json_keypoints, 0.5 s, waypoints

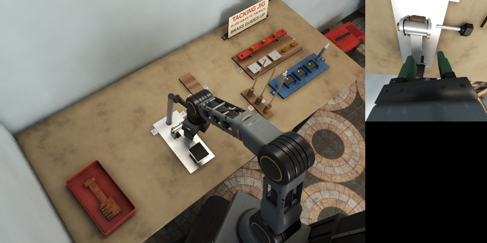R 422 -187 96, 1 1 -100, -14 -99 -1, 48. Base. Camera 295 304 1088, 16 -45 -88, -88 -47 8
{"arm": {"points": [421.5, -188.1, 215.6, 427.0, -153.3, 95.9, 417.8, -221.2, 95.4]}, "base": [0.0, 0.0, 0.000]}

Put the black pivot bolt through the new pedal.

{"arm": {"points": [423.9, -249.7, 208.2, 407.5, -219.9, 88.2, 443.2, -278.3, 88.3]}, "base": [0.1, 0.0, 0.000]}
